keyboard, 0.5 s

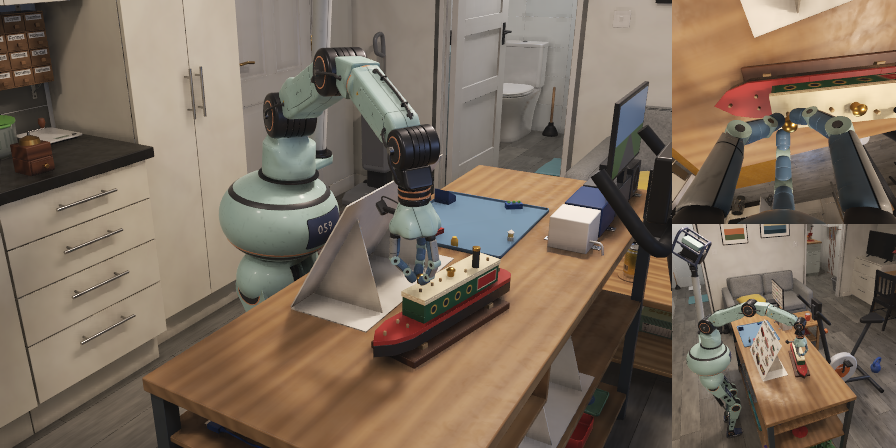R 140 572 1185, 4 100 2, 99 -5 16, 12, tips 0 -8 147, 15 7 146, -15 8 146. Base. Camera 719, -1 37 93, 100 2 0

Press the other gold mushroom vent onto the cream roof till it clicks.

> f7 k1 x12
